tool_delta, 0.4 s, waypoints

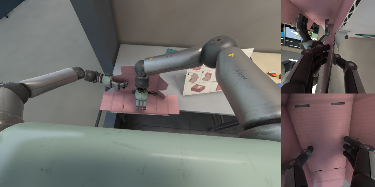R 7 690 303, 0 100 -8, -5 -8 -99, 83, tips 0 -51 145, 23 50 147, 0 50 147, -23 50 146. L -98 592 391, 98 18 -13, 10 13 99, 0, tips 0 10 144, 23 -3 144, 0 -5 146, -23 -8 147. Base. Head 4 62. Camera 725, 0 88 47, 100 0 0

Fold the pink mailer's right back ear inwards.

R531508431531493501472t500512500i500483500m500483500r500483500 L517498501499503496500t500475485i500508496m500514493r500517492 B500500500 E500500
